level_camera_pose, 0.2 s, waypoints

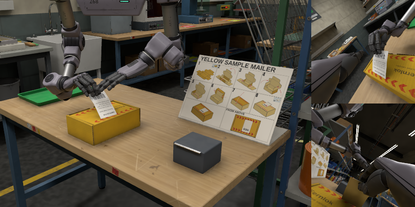R -231 383 1199, 75 52 -41, 40 -85 -35, 0, tips 16 40 124, 21 51 125, 5 51 124, -11 50 121, -28 48 109. L -112 364 1134, -13 99 -4, 94 13 33, 29, tips 55 -104 74, 30 -143 97, 5 -153 102, -20 -144 98, -44 -122 86. Base. Camera 1342, 0 33 94, 100 0 0
R442596550575552459540415465000t500500500i500500500m500500500r500500500l500500500 L472591534487599496594513533029t500500500i500500500m500500500r500500500l500500500 B500500500

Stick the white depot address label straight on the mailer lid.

R441602551574554460542417464000t502512496i499492497m500495497 L474599539484599495593517532029m500500501r500501501
